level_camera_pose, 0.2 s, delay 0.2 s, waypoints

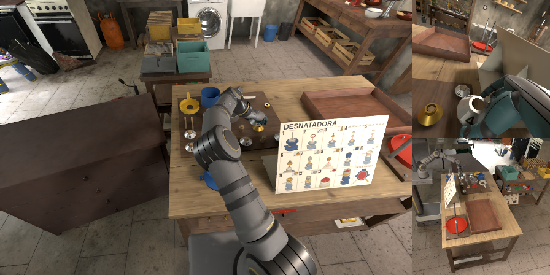R 223 581 605, 19 90 40, 92 -2 -38, 38, tips 13 4 104, 13 73 105, 5 36 61. Base. Head -6 49. Camera 740, 0 75 66, 100 0 0
R556645401519590540592498462038t500500500i500500500m500500500 B500500500 E500500

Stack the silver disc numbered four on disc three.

R544636391519590539592498461034t500501500i500498500 E500499
